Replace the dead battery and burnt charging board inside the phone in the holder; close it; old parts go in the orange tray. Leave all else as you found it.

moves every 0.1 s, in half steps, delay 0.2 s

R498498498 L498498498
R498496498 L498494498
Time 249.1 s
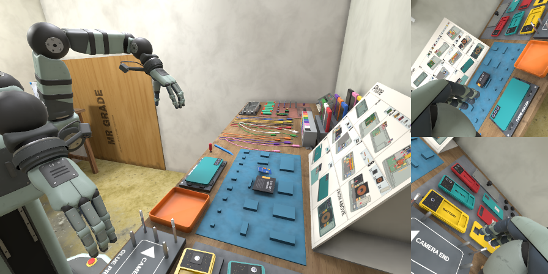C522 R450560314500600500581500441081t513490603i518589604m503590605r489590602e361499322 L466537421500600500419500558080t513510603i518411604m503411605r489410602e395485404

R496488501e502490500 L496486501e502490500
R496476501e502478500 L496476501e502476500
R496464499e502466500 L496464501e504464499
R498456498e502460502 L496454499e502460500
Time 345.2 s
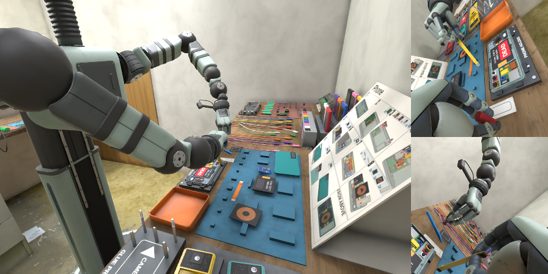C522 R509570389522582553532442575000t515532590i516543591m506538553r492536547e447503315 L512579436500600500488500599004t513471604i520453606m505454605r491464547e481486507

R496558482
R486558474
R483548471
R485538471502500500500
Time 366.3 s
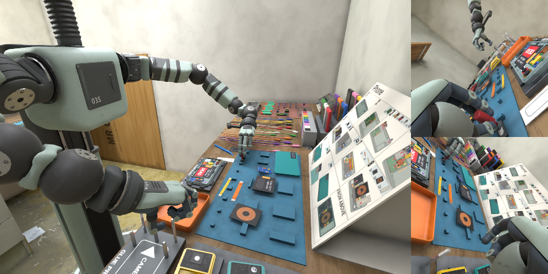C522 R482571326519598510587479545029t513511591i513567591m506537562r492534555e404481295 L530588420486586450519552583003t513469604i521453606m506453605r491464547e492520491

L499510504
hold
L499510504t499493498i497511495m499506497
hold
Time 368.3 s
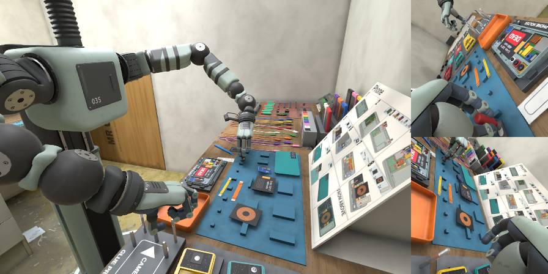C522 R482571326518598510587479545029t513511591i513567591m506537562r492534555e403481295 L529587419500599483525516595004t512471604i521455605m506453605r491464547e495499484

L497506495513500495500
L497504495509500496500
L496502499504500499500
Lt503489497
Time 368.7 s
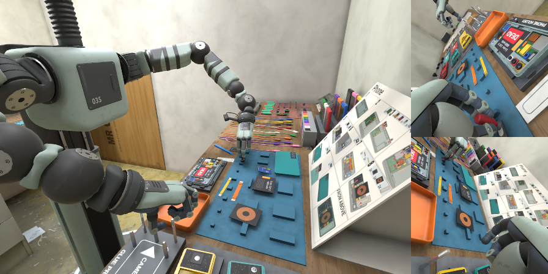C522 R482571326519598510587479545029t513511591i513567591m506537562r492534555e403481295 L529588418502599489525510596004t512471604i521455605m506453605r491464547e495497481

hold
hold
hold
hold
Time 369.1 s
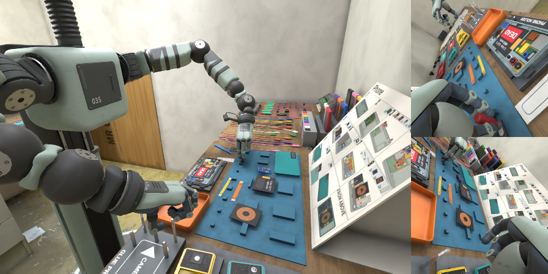C522 R482571326518598509587479545029t513511591i513567591m506537562r492534555e403481295 L529589418502599490525509596004t512471604i521455605m506453605r491464547e495497481

hold
L498498500
hold
L498498498
hold
L498500500
hold
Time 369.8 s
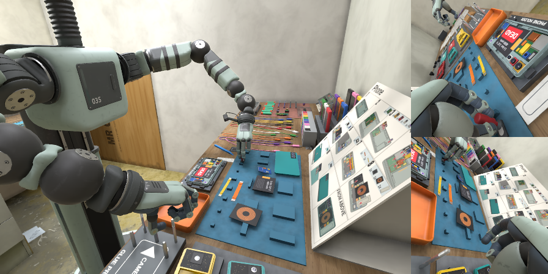C522 R482571326518598510587479545029t513511591i513567591m506537562r492534555e403481295 L529589418502599490525509596004t512471604i521455605m506453605r491464547e495497481

hold
L498498500
Lt501495499i498504499m500503499
Lt500499500i500501500m500501500
L498498500t500501500i500499500m500499500
hold
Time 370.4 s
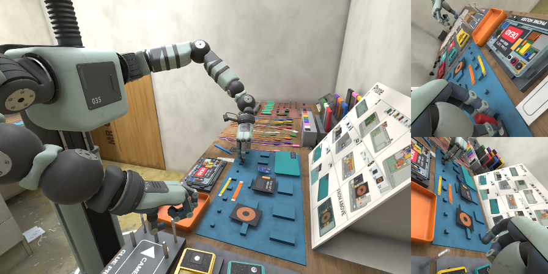C522 R482571326518598510587479545029t513511591i513567591m506537562r492534555e403481295 L529589418502599490525509596005t512471605i521454605m506453605r491464547e495497481

Lt500501499i500499499m500498499
Lt500501500m500498500
Lt500505500i500495500m500494500
Lt500505500i499492500m500493500r500501504
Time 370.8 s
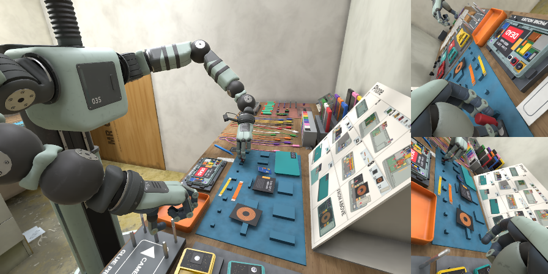C522 R482571326518598510587479545029t513511591i513567591m506537562r492534555e403481295 L529588418502599490525509596009t512473604i521452605m506451605r491464547e495497481

Lt500503500m500495500r500502505
Li499497500r500502506
L498496500502500502500r500501504
L498492500509500502500r500500503
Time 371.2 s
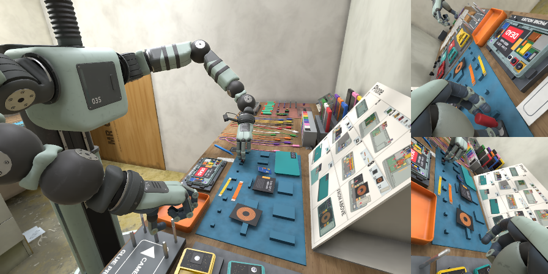C522 R482571326518598510587479545029t513511591i513567591m506537562r492534555e403481295 L529588418502599490525509596020t512477604i520445605m506445605r491466552e495497481

L498488500513500501500
L498486500513500501500
L498488500511500502500
hold
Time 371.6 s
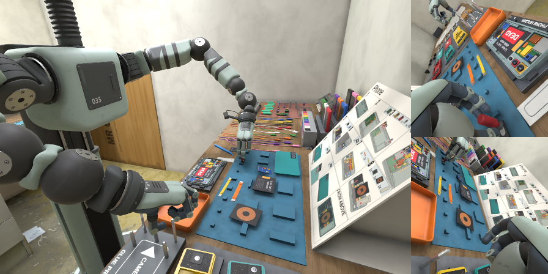C522 R482571326518598510587479545029t513511591i513567591m506537562r492534555e403481295 L529587418500600497525503597020t512477605i520445605m506445605r491466555e495494478

hold
hold
Lt500496500i500502500m500503500
Lt500495500i500503500m500504500
Lt500495500i500504500m500504500
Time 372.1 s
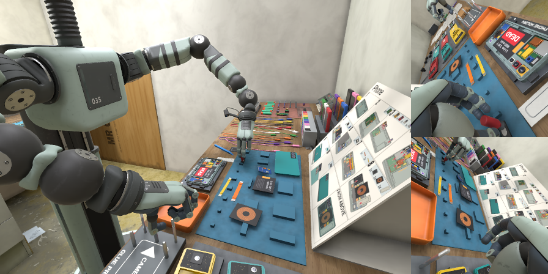C522 R482571326518598510587479545029t513511591i513567591m506537562r492534555e403481295 L529586418500600500525500597019t512477605i520445605m506445605r491466555e495493477

Lt500495500i500504500m500505500
Lt500495500i500504500m500505500
Lt500495500i500504500m500505500
Lt500500499i500504501m500499500
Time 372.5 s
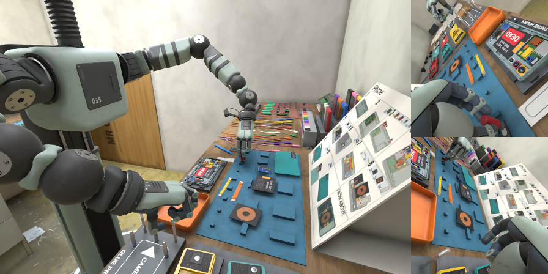C522 R482571326519598510587479545029t513511591i513567591m506537562r492534555e403481295 L529586418500600500525500597009t512471605i520450605m506450605r491466555e495493477

Lt500497499i499500500m499502499
Lt501492498i499501499m499504498
Lt501487497i499503498m499507498r500500498
L498500500t501489497m500505498
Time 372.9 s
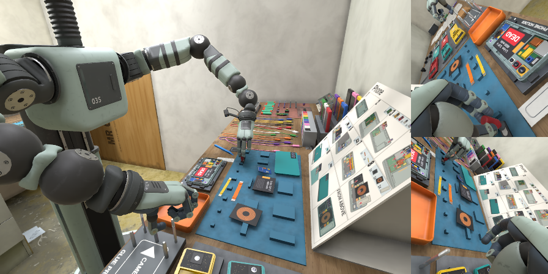C522 R482571326519598510587479545029t513511591i513567591m506537562r492534555e403481295 L529586418500600500525500597007t512471605i520452606m505451605r491466555e495493477

L498502500m500506498r500500498
Lt500491497i499504498r500500498
Lr500500498
Lt500490496i499505498m500506497r500500498
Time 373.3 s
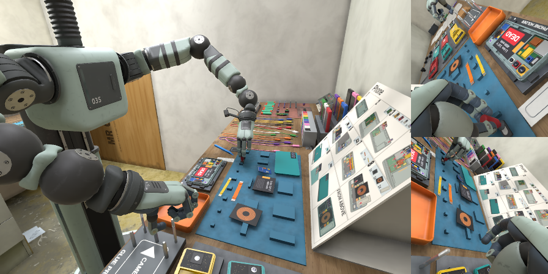C522 R482571326519598510587479545029t513511591i513567591m506537562r492534555e403481295 L529586418500600500525500597005t513469605i520451605m505451606r491466553e495493477

Lt500488496m500507497r500500498
Lt500487495i499506498r500500498
L499502504492500502500r500499498
L502502508477500507500r500499498
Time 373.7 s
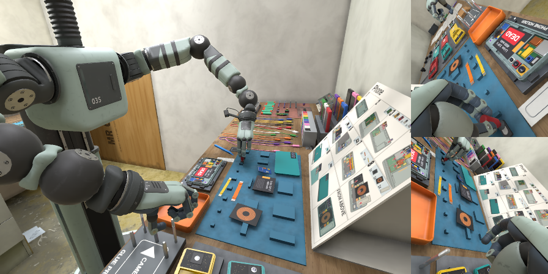C522 R482571326519598510587479545029t513511591i513567591m506537562r492534555e403481295 L529586418500600500525500597005t513469605i520452605m505451606r491466550e495493477

L503502514465500510500
L504502518461500511500
L504502518461500511500m499508496r500499499
L504504516461500511500
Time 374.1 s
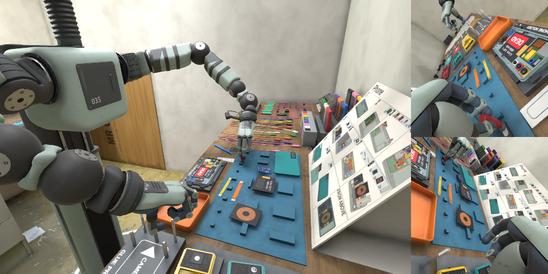C522 R482571326519598510587479545029t513511591i513567591m506537562r492534555e403481295 L529586419494598479524522594004t513468604i520451605m506451606r491465548e495502485

L504506516461500511500t500489497r500499499
L504506516461500511500
L502506516469500509500
L500506510484500504500t499491497m500509496
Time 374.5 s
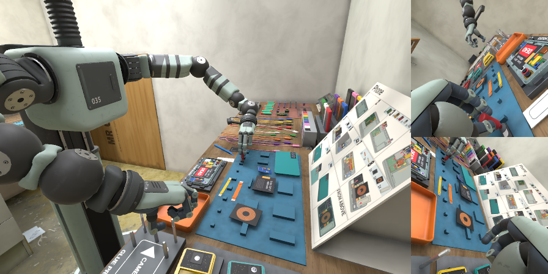C522 R482571326519598510587479545029t513511591i513567591m506537562r492534555e403481295 L530586420486587453522549585004t513467604i520450605m505450606r491464547e492517491

hold
Li498509497
hold
hold
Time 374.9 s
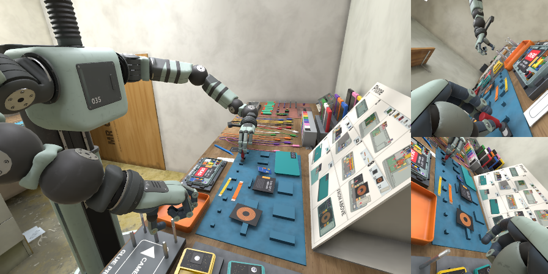C522 R482571326519598510587479545029t513511591i513567591m506537562r492534555e404481295 L530586421485584447521555581004t513467604i520450605m505450606r491464547e491521491

L498506502
hold
L498508500
hold
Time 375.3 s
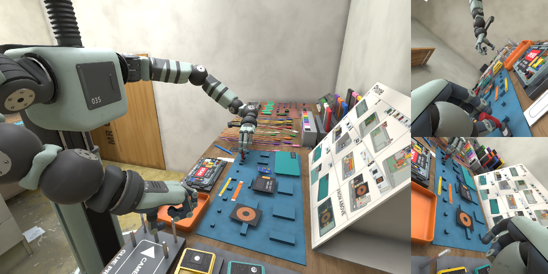C522 R482571326519598509587479545029t513511591i513567591m506537562r492534555e404481295 L530586422485584447521555581004t513466604i520450605m505450606r491464547e491522491

Lt498492497
hold
hold
L498508502498500500500
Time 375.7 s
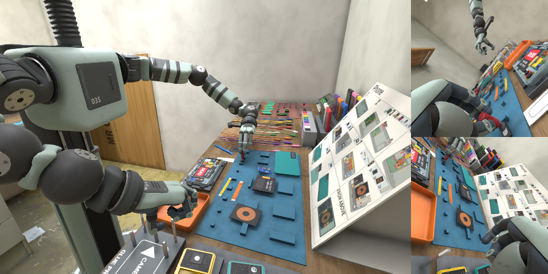C522 R482571326519598510587479545029t513511591i513567591m506537562r492534555e404481295 L530587421485584447521555581004t513466604i520450605m505450606r491464547e491522491

L498510502496500501500
L498510502497500503500
L498510502497500503500
Lt498493498
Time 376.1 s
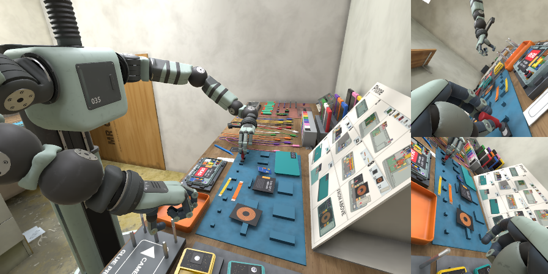C522 R482571326519598510587479545029t513511591i513567591m506537562r492534555e404481295 L530587421484582445521557580003t513466604i520450605m505450606r491464547e491524491

L498510502
hold
Lt500489496i499505498
hold
